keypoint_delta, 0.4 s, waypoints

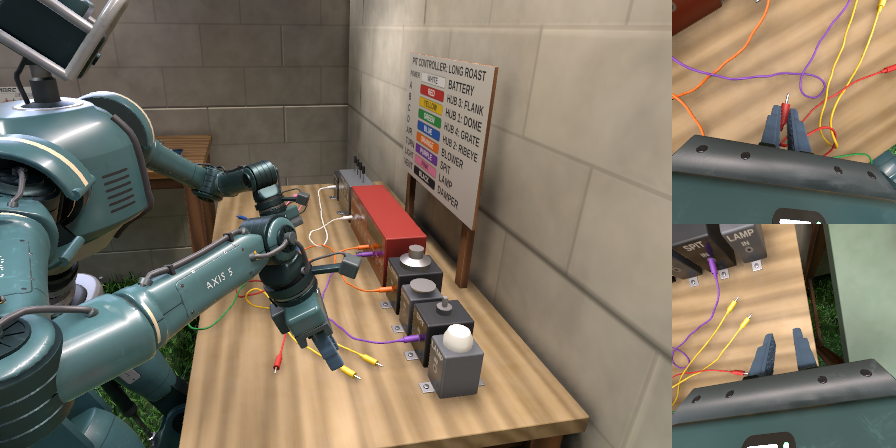R -2 441 540, 40 91 8, 20 0 -98, 26. L -94 497 921, 34 91 -24, -57 0 -82, 11. Base. Camera 579, 0 40 92, 100 -1 0

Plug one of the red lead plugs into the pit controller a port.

R501500501500501499500501499 L519501586522500531500500519 B500500500
